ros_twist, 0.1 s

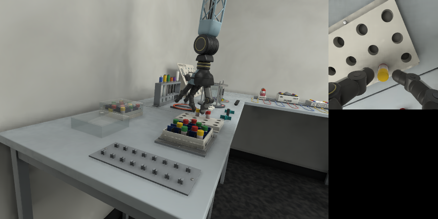R 562 -206 59, -1 0 -100, 87 -49 -1, 29, tips 0 -27 176, 30 125 157, 0 25 178, -30 125 157. Camera 352 608 235, 41 -88 -23, -89 -44 9

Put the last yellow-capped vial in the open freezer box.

twist: {linear: {x: 0.001, y: 0.001, z: 0.000}, angular: {x: 0.00, y: 0.00, z: 0.00}}
gripper: {position: 0.027}
thumb: {thumb_x: 0.000, thumb_y: 0.031, thumb_z: 0.011}
index: {index_x: 0.000, index_y: 0.021, index_z: -0.021}
middle: {middle_x: 0.000, middle_y: -0.022, middle_z: 0.011}
ring: {ring_x: 0.000, ring_y: 0.021, ring_z: -0.021}
